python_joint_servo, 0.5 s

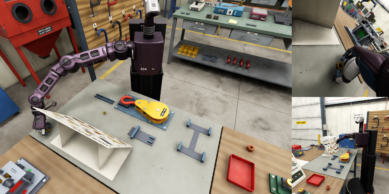R joints 67 78 -104 44 157 -42 -74, 413 -603 3, 0 0 -100, 99 14 0, 18, tips 14 18 91, 14 61 91, 5 37 63, -8 34 56, -18 33 50. Torso joints 681. Base. Camera 918 -58 787, -70 4 -71, 4 100 2
arm.servo_j([1.161, 1.354, -1.822, 0.772, 2.736, -0.729, -1.295])
arm.gripper.move(0.018)
arm.move_thumb(0.014, 0.018, 0.091)
arm.move_index(0.014, 0.061, 0.091)
arm.move_middle(0.005, 0.037, 0.063)
arm.move_ring(-0.008, 0.034, 0.056)
arm.move_little(-0.018, 0.033, 0.050)
torso.move(0.681)
base.move(0.000, 0.000, 0.000)

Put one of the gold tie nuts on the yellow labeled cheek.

arm.servo_j([1.106, 1.336, -1.775, 0.742, 2.749, -0.732, -1.315])
arm.gripper.move(0.017)
arm.move_thumb(0.014, 0.020, 0.091)
arm.move_index(0.014, 0.059, 0.092)
arm.move_middle(0.005, 0.037, 0.062)
